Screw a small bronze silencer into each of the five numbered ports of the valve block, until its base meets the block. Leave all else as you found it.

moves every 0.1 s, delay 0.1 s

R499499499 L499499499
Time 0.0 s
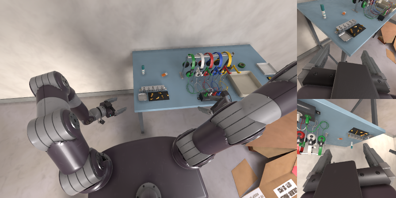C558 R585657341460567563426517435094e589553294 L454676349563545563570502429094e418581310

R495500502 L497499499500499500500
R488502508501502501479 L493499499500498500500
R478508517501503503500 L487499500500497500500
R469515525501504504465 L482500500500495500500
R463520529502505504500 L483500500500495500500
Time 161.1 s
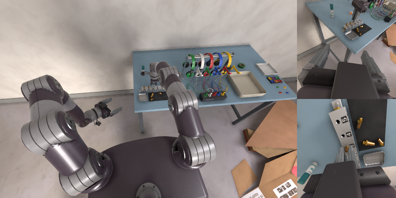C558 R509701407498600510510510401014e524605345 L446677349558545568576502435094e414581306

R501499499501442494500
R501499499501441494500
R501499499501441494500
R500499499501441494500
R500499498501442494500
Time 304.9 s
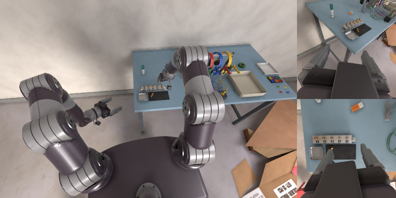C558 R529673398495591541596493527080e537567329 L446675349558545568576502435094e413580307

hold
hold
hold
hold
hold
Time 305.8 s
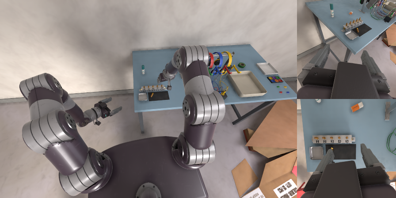C558 R529673398494591541596494527080e537567329 L446675349558545568576502435094e413580307

done
